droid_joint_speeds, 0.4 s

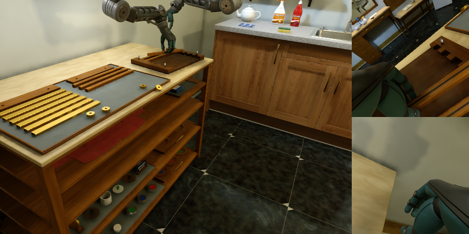R joints -31 16 3 126 11 -58 8, 364 -293 974, 0 0 -100, 100 0 0, 26, tips 15 27 124, 24 67 125, 6 67 125, -10 40 66. L joints 15 3 -76 86 -134 91 84, 148 -93 886, 10 3 -99, 98 17 10, 15, tips 14 -27 125, 22 -56 123, 3 -57 121, -10 -40 66. Torso joints 580. Base. Camera -983 887 1295, 62 -60 -50, -67 -74 5

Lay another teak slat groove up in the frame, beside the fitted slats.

[0.00, 0.00, 0.00, 0.00, 0.00, 0.00, 0.00, 0.73, 0.000, 0.000, 0.000, 0.000, 0.000, 0.000, 0.000, 0.000, 0.000, 0.000, 0.000, 0.000, 0.00, -0.01, 0.00, -0.02, 0.00, -0.01, -0.01, 1.00, 0.000, 0.000, 0.000, 0.000, 0.000, 0.000, 0.000, 0.000, 0.000, 0.000, 0.000, 0.000, 0.000, 0.000, 0.000, 0.000]
